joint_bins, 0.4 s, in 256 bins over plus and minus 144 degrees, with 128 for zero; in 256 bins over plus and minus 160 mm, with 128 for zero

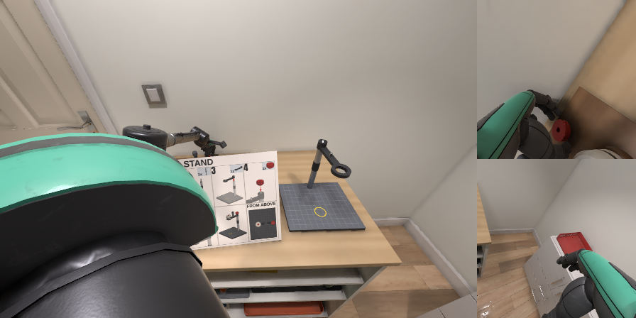R joints 32 94 -2 132 86 -80 43, 386 -299 388, 0 0 -100, 100 0 0, 96, tips 15 -12 123, 21 106 124, 4 106 125, -13 107 122, -28 104 102. L joints 44 71 -66 41 74 -29 16, 405 770 29, -14 17 -98, -79 -61 0, 46, tips 15 -16 124, 23 -77 125, 6 -77 125, -10 -40 66, -21 -39 60. Torso joints 323. Base. Head 52 36. Camera 77 69 593, 47 63 -61, 78 -62 -4

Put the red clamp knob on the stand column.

128 128 128 128 128 128 128 255 128 128 128 128 128 128 128 128 128 128 128 128 128 128 128 128 128 128 128 128 128 128 89 128 122 128 128 134 128 128 133 128 128 128 128 128 128 128 128 128 128 128 128 128
